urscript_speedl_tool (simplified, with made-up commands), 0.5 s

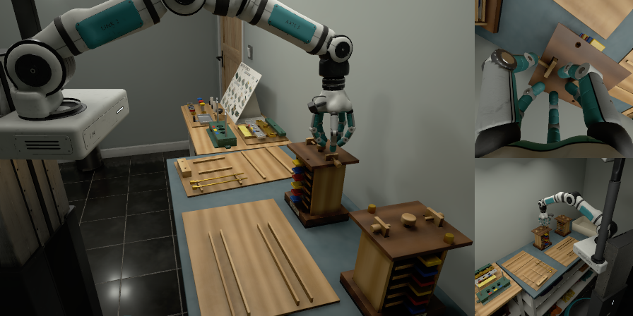R 266 378 884, 6 99 -8, 17 7 98, 56, tips 0 -51 147, 23 -7 147, 17 23 147, -17 23 147, -23 -8 146. Base. Camera 647, 0 44 90, 100 1 0

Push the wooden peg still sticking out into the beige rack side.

speedl(in_tool([-0.010, -0.031, 0.013, 0.01, 0.00, -0.75]), a=5)
rq_move(164)
set_thumb([0.000, 0.000, 0.000])
set_index([0.000, 0.000, 0.000])
set_middle([0.000, 0.000, 0.000])
set_ring([0.000, 0.000, 0.000])
set_little([0.000, 0.000, 0.000])
set_base([0.000, 0.000, 0.000])
